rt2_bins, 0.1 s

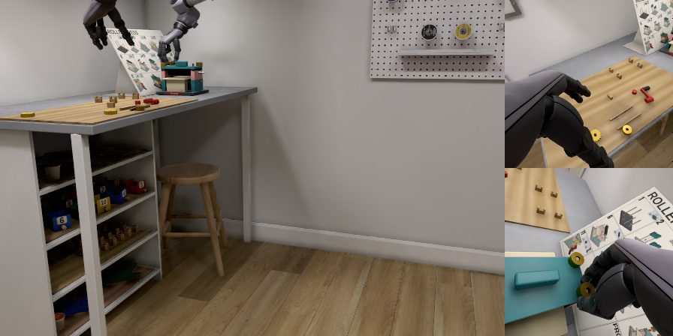R 390 -500 934, -1 -1 -100, 64 76 -2, 19, tips 14 28 125, 22 62 126, 5 63 125, -12 42 56, -28 39 51. L 160 200 1010, -12 -41 -90, -98 22 3, 96, tips 15 10 124, 26 -104 125, 5 -104 126, -11 -40 66, -27 -38 59. Base. Camera -689 1386 998, 34 -91 -24, -94 -35 -1

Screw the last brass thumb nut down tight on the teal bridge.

0 128 128 128 128 128 92 243 128 128 128 128 128 128 128 128 128 128 128 128 128 128 128 128 128 128 128 128 128 0 128 128 128 128 128 128 128 128 128 128 128 128 128 128 128 128 128 128
